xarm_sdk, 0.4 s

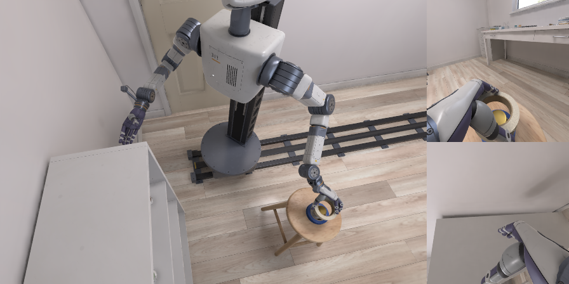R 520 -227 873, 61 75 25, 70 -36 -61, 96, tips 15 -12 123, 21 106 124, 4 106 125, -13 107 122, -28 104 102. L 176 661 579, 46 36 -82, 44 -89 -14, 96, tips 15 11 123, 20 -98 126, 4 -109 124, -13 -106 122, -28 -101 104. Base. Camera 695 373 1649, -40 -31 -86, -60 80 -1
right.set_servo_cartesian([519.7, -227.1, 872.6, -67.8, -48.4, -56.0])
right.set_gripper_position(850)
right.move_thumb(15.0, -12.0, 123.1)
right.move_index(21.1, 105.6, 124.2)
right.move_middle(4.0, 106.3, 125.3)
right.move_ring(-12.5, 106.7, 121.6)
right.move_little(-28.1, 104.4, 102.2)
left.set_servo_cartesian([175.9, 661.5, 579.1, -169.9, -34.1, 20.7])
left.set_gripper_position(850)
left.move_thumb(15.4, 11.1, 122.9)
left.move_index(20.2, -98.2, 126.5)
left.move_middle(4.3, -108.9, 124.5)
left.move_ring(-12.7, -106.3, 122.2)
left.move_little(-28.2, -101.4, 104.0)
base.move(0.0, 0.0, 0.0)

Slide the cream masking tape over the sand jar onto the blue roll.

right.set_servo_cartesian([519.7, -227.2, 872.5, -67.9, -48.4, -56.0])
left.set_servo_cartesian([176.2, 662.3, 556.9, -170.0, -37.3, 20.1])
left.set_gripper_position(749)
left.move_thumb(13.5, 1.3, 124.8)
left.move_index(19.3, -100.6, 125.6)
left.move_middle(5.8, -101.1, 125.4)
left.move_ring(-11.9, -100.1, 123.8)
left.move_little(-28.1, -101.4, 104.2)
